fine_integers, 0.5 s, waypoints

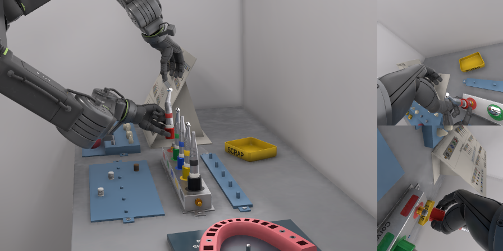R 525 168 87, 80 -35 -48, 40 92 1, 26, tips 13 22 104, 20 61 105, 5 60 105, -9 36 47, -18 35 43. L 540 164 242, -1 0 -100, -67 -75 1, 50, tips 12 -9 104, 18 -71 105, 4 -71 105, -11 -71 102, -23 -73 92. Base. Camera 329 -1433 514, 15 96 -25, 99 -16 -3
52500,16810,8678,4332,20380,-2454,2553,1279,2232,10409,1959,6060,10547,539,6029,10535,-887,3568,4704,-1829,3459,4289,53976,16375,24233,29302,-11198,-70,4950,1204,-868,10416,1810,-7069,10505,366,-7086,10529,-1067,-7080,10229,-2279,-7253,9163,0,0,0

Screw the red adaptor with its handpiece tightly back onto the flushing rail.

53502,16410,8595,4300,20372,-2430,1054,1337,4213,9727,1870,5230,10394,474,4947,10146,-905,3586,4683,-1791,3460,4282,53995,16584,22271,30925,-5380,-73,4966,1210,-846,10415,1808,-7087,10506,368,-7061,10449,-1064,-7096,10230,-2272,-7258,9163,4,9,0
